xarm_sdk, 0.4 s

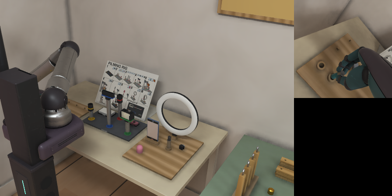R 309 482 817, 1 0 -100, 95 32 0, 6, tips 15 35 125, 24 55 125, 6 57 126, -10 41 59, -21 40 53. Base. Camera -679 -1016 1781, 72 50 -47, 58 -81 2
arm.set_servo_cartesian([308.9, 481.7, 817.1, 179.7, 0.2, 108.7])
arm.set_gripper_position(51)
arm.move_thumb(15.2, 35.2, 124.6)
arm.move_index(24.3, 54.8, 125.1)
arm.move_middle(6.1, 57.0, 125.9)
arm.move_ring(-9.6, 40.7, 58.9)
arm.move_little(-21.2, 39.9, 53.5)
base.move(0.0, 0.0, 0.0)

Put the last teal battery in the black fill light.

arm.set_servo_cartesian([308.6, 482.2, 837.3, 179.8, 0.2, 108.8])
arm.set_gripper_position(0)
arm.move_thumb(16.0, 45.0, 121.6)
arm.move_index(23.4, 51.2, 124.3)
arm.move_middle(5.9, 51.6, 123.6)
arm.move_ring(-10.6, 42.2, 55.9)
arm.move_little(-21.2, 41.0, 51.7)
base.move(0.1, 0.0, 0.0)
